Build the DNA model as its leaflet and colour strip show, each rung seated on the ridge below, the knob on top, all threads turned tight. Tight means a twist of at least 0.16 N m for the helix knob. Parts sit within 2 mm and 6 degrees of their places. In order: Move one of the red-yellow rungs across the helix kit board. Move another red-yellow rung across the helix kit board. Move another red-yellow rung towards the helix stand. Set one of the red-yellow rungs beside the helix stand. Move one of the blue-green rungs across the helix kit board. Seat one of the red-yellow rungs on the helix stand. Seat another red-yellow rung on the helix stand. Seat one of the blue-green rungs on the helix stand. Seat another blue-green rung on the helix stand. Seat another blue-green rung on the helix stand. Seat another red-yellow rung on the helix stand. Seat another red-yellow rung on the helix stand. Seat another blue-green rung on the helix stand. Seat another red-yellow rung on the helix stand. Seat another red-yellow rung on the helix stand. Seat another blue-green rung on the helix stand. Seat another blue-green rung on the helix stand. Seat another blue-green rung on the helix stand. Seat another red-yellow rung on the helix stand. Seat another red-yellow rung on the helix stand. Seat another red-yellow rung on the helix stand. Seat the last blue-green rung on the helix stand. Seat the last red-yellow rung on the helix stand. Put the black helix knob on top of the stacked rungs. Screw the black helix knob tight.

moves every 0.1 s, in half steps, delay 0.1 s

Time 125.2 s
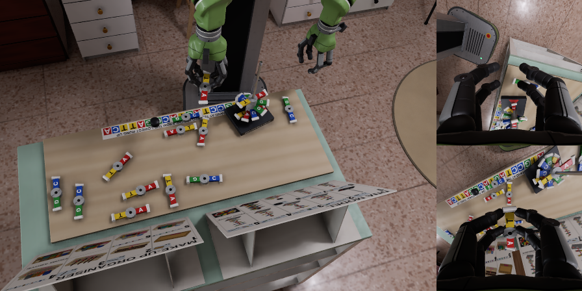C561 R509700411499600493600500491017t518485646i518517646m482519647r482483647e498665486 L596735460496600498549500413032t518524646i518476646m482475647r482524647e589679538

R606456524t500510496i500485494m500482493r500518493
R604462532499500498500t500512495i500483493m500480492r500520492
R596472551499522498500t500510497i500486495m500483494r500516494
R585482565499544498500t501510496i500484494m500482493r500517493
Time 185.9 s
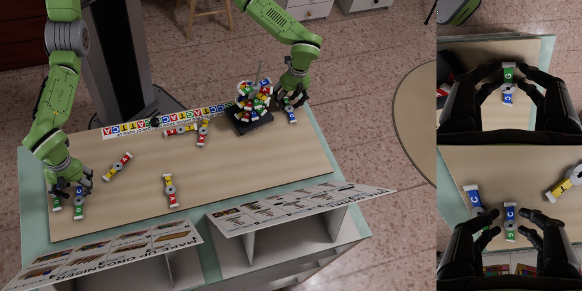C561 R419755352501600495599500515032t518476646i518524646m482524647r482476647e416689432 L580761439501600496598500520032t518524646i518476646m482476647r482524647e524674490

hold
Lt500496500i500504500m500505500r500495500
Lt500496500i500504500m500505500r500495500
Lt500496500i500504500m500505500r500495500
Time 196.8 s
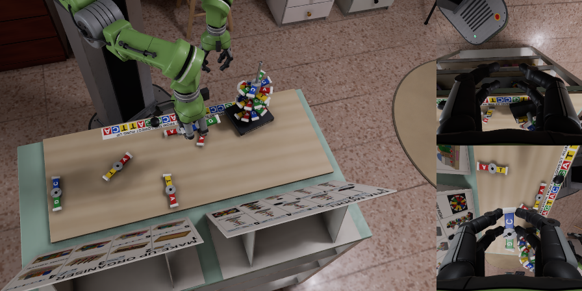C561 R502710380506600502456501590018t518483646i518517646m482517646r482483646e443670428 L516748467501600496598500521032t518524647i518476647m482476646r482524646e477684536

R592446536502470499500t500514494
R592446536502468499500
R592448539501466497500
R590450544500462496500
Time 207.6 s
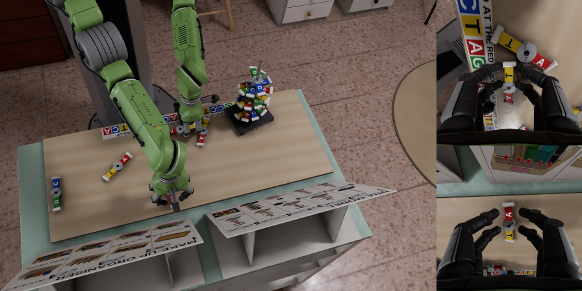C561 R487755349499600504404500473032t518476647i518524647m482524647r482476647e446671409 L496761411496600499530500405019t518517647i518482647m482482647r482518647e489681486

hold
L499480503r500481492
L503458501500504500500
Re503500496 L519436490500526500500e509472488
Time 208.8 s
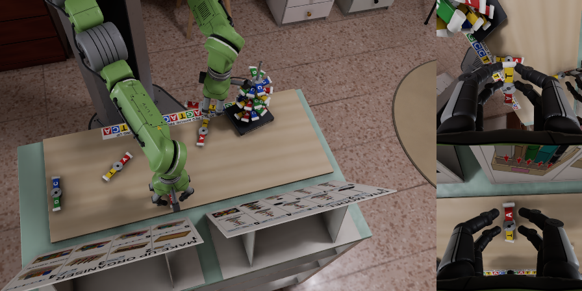C561 R487755349499600504404500473032t518476647i518524647m482524647r482476647e446671409 L516724407494600500486499401018t518516646i518482646m482482646r482517646e497666481

L557402521503494501500
L560402522
L562404526503500501500
L567410527501510502500
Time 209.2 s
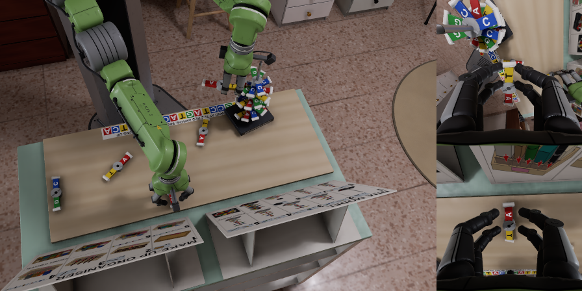C561 R487755349499600504404500473032t518476647i518524647m482524647r482476647e446671409 L528703411493600500488500401018t518516646i518482646m482482646r482517646e502655481

L573418529501524502500
L572442532503544501500
L567468532503562501500
L555498525503566501500e527482492
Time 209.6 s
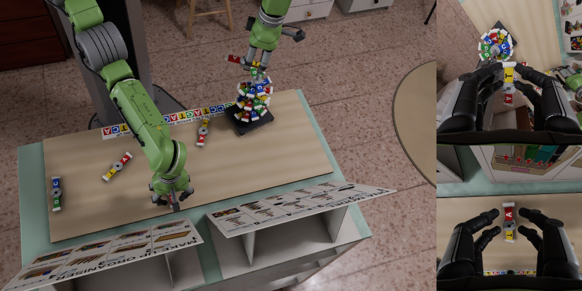C561 R487755349499600504404500473032t518476647i518524647m482524647r482476647e446671409 L542687417492600502471500404018t518516646i518482646m482482646r482517646e509642481

Re503496496 L537518518501562502500e519508494
L518528513500542500500
L507524508499520498500
L500518504
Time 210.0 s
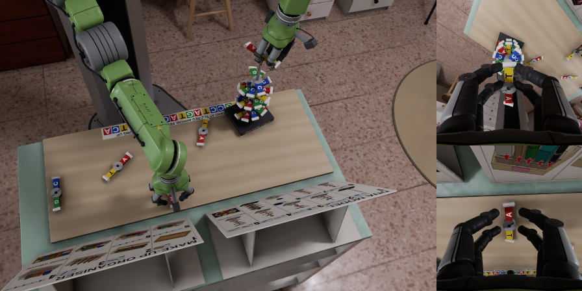C561 R487755349499600504404500473032t518476647i518524647m482524647r482476647e446671409 L551689420493600506435500424018t518516646i518482646m482482646r482517646e513640480

L499508503
hold
L499500503500500500500
L499498503
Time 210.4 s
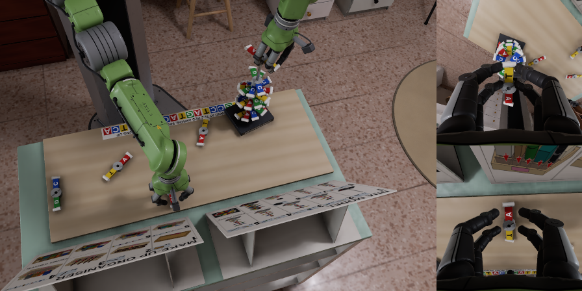C561 R487755349499600504404500473032t518476647i518524647m482524647r482476647e446671409 L551692421494600506433500426018t518516646i518482646m482482646r482517646e513642481

hold
hold
L499502503502500495500
L499506503502502492500
L497510504501502493500
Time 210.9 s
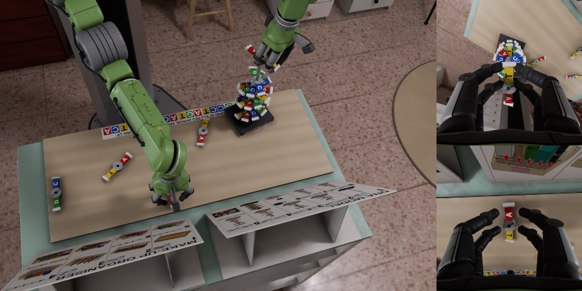C561 R487755349499600504404500473032t518476647i518524647m482524647r482476647e446671409 L552692421495600507433502426018t518516646i518482646m482482646r482517646e513642480

L497510504
hold
L499502503
hold
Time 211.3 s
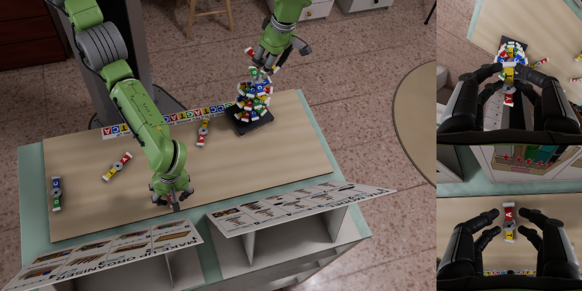C561 R487755349499600504404500473032t518476647i518524647m482524647r482476647e446671409 L551694421498600507432504427018t518516646i518482646m482483646r482517646e512644481

hold
L499504503
L499512503
R499504503 L499524503
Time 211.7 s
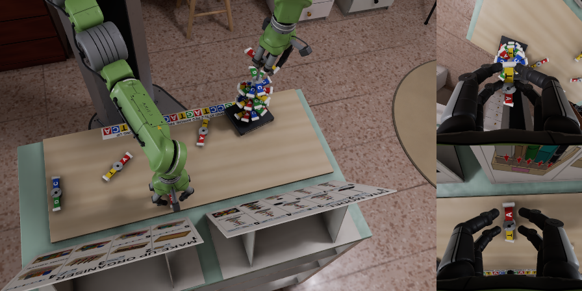C561 R487755349499600504404500473032t518476647i518524647m482524647r482476647e446671409 L551695421498600507432504427018t518516646i518482646m482483646r482517646e512644481

R500514504 L499536503
R500522504 L500554504498500496500
R499526503 L498566505494500494500t501488495i499519493m499517494r499484494
R498518501 L498554505t501490496i499517494m499514495r499486495
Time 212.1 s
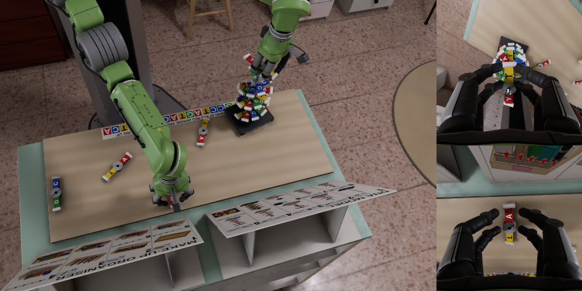C561 R487757350499600504404500473032t518476647i518524647m482524647r482476647e446671408 L551701420498600507432504427018t518516646i518482646m482483646r482517646e511649481

R497512504 L498534505496500497500t501488495i499519493m499517494r499484494
L498514505t501487494i499521491m499519492r499482492
Li499521491m499519492r499481492
L499500503t500486494i499522491m499520492r499480492
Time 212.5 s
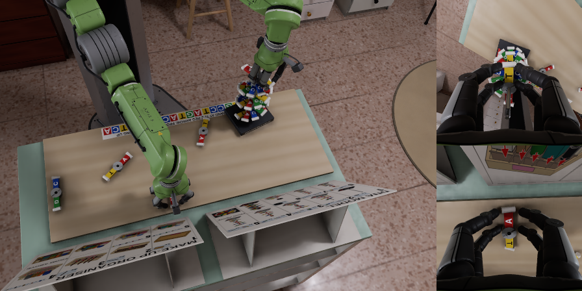C561 R487761349499600504404500473032t518476647i518524647m482524647r482476647e447671407 L551711421501600505432504426018t518516646i518482646m482483646r482517646e510655483

Rt500503500i500497500m500497500r500504500 Lt500489496i499517494m499515494r499485494
Rt500506500i500494500m500495500r500506500 Lt500496499i500506499m500505499r500495499
Rm500495500 Lt500501500i500499500m500499500r500501500
Rt500506500i500494500m500495500r500506500 Lt500501500i500499500m500499500r500501500
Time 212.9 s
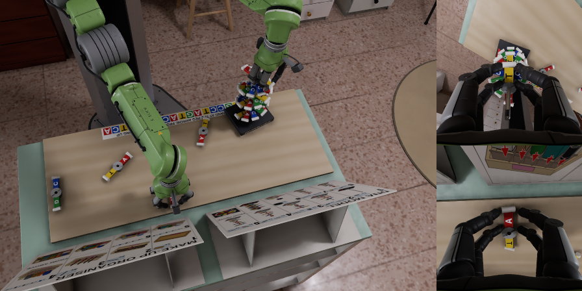C561 R487761349499600504404500473028t518478647i518523647m482522647r482479647e447671407 L551711421501600505432504426018t518516646i518482647m482482646r482517646e510656483

Rt500506500i500494500m500495500r500506500 Lt500502500i500498500m500498500r500502500
Rt500501500i500497500m500499500r500501500 Lt500502500i500498500m500498500r500502500
Rt500505498i500490497m500491497r500509497 Lt500505500i500495500m500495500r500505500
Rt500511495i500482493m500482493r500517492 Lt500505500i500496500r500505500
